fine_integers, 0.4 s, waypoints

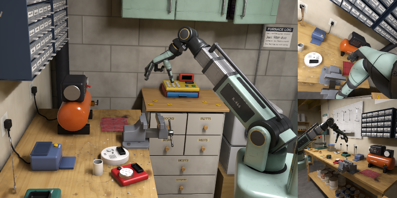R 523 -215 342, 0 0 -100, 100 0 0, 96, tips 15 -12 123, 24 105 124, 6 106 125, -10 39 68. Camera 228 1160 738, 23 -92 -33, -97 -26 5
52290,-21475,34193,22209,22212,7,9600,1503,-1232,12297,2370,10509,12449,613,10630,12534,-1003,3919,6780

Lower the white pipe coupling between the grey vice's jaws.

54447,-17374,31157,23179,21196,5,7722,1515,183,12400,2357,9269,12570,607,9234,12531,-1006,3978,6641
